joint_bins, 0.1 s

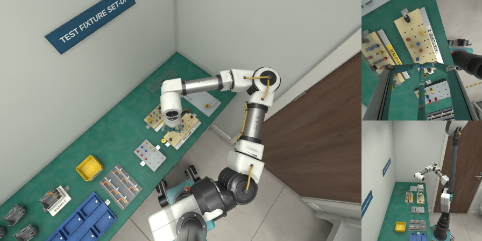R joints 117 45 -103 120 -78 84 102, 417 -106 95, 0 1 -100, -87 49 0, 8, tips 0 -11 198, 9 5 199, -9 5 198. Torso joints 240. Base. Camera 154 -29 936, 33 -15 -93, -42 -91 0

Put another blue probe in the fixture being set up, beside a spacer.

127 140 125 126 122 128 111 0 128 128 128 127 127 127 128 128 127 129 128 128 128
